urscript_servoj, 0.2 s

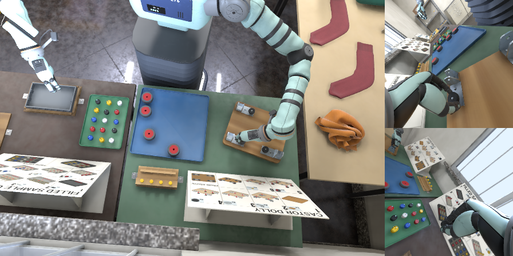R joints 47 103 -43 124 104 -35 13, 470 -298 219, 14 10 -98, 81 57 17, 0, tips 12 34 104, 18 42 105, 4 41 105. L joints 17 69 -13 90 127 -82 -47, 438 400 38, 0 0 -100, -32 95 0, 11, tips 14 -23 104, 13 -57 105, 5 -36 55. Torso joints 209. Base. Camera 794 206 1065, -33 -2 -94, -22 97 6
servoj([0.8268, 1.8062, -0.7430, 2.1560, 1.8233, -0.6173, 0.2294]) # right
rq_move(255) # right
set_thumb([0.012, 0.034, 0.104]) # right
set_index([0.018, 0.042, 0.105]) # right
set_middle([0.004, 0.041, 0.105]) # right
servoj([0.3016, 1.2093, -0.2244, 1.5625, 2.2245, -1.4268, -0.8207]) # left
rq_move(221) # left
set_thumb([0.014, -0.023, 0.104]) # left
set_index([0.013, -0.057, 0.105]) # left
set_middle([0.005, -0.036, 0.055]) # left
set_torso([0.209])
set_base([0.000, 0.000, 0.0000])

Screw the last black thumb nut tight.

servoj([0.8257, 1.8083, -0.7429, 2.1564, 1.8262, -0.6149, 0.2259]) # right
set_thumb([0.013, 0.038, 0.103]) # right
set_index([0.017, 0.039, 0.105]) # right
set_middle([0.004, 0.040, 0.105]) # right
servoj([0.5217, 1.1572, -0.3698, 1.3790, 2.4299, -1.8453, -1.0647]) # left
rq_move(255) # left
set_thumb([0.013, -0.028, 0.103]) # left
set_index([0.014, -0.052, 0.104]) # left
set_middle([0.005, -0.037, 0.054]) # left
set_base([0.000, 0.000, -0.0001])
